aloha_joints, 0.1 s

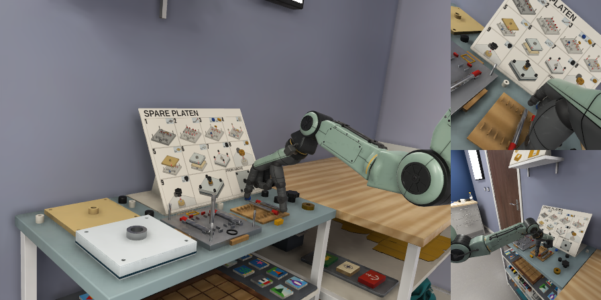R joints 16 19 83 14 -68 -22, 694 -106 40, 0 0 -100, 100 10 0, 77, tips 19 -9 148, 19 121 150, 8 53 90, -13 49 79. Torso joints 706. Base. Camera -4 691 377, 73 -66 -19, -65 -75 9
[0.272, 0.338, 1.457, 0.238, -1.192, -0.390, 0.67, 0.019, -0.009, 0.148, 0.019, 0.121, 0.150, 0.008, 0.053, 0.090, -0.013, 0.049, 0.079, 0.706, 0.000, 0.000, 0.000]

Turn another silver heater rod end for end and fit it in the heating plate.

[0.271, 0.333, 1.423, 0.240, -1.151, -0.397, 0.59, 0.019, -0.004, 0.148, 0.019, 0.115, 0.150, 0.008, 0.053, 0.090, -0.013, 0.049, 0.079, 0.706, 0.000, 0.000, 0.000]
